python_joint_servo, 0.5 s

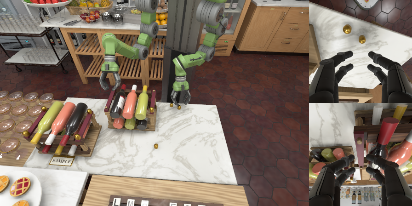R joints 4 -7 40 99 151 126 24, 556 -164 209, 49 22 -84, -42 91 0, 27, tips 18 -21 147, 18 21 147, -18 21 147, -18 -21 146. L joints -13 -53 58 102 123 122 98, 344 202 89, 20 21 -96, -65 76 3, 36, tips 18 26 147, 18 -26 146, -18 -26 147, -18 26 147. Torso joints 752. Base. Camera 1026 397 809, -60 -34 -73, -50 87 0
right.servo_j([0.064, -0.130, 0.694, 1.722, 2.628, 2.201, 0.420])
right.gripper.move(0.027)
right.move_thumb(0.018, -0.021, 0.147)
right.move_index(0.018, 0.021, 0.147)
right.move_middle(-0.018, 0.021, 0.147)
right.move_ring(-0.018, -0.021, 0.146)
left.servo_j([-0.228, -0.924, 1.018, 1.783, 2.144, 2.136, 1.711])
left.gripper.move(0.036)
left.move_thumb(0.018, 0.026, 0.147)
left.move_index(0.018, -0.026, 0.146)
left.move_middle(-0.018, -0.026, 0.147)
left.move_ring(-0.018, 0.026, 0.147)
torso.move(0.752)
base.move(0.000, 0.000, 0.000)

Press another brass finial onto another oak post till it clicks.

right.servo_j([0.064, -0.129, 0.693, 1.722, 2.628, 2.200, 0.421])
right.move_middle(-0.018, 0.022, 0.147)
right.move_ring(-0.018, -0.021, 0.147)
left.servo_j([-0.207, -0.947, 0.925, 1.832, 2.229, 2.012, 1.728])
left.move_thumb(0.018, 0.025, 0.147)
left.move_ring(-0.018, 0.027, 0.147)
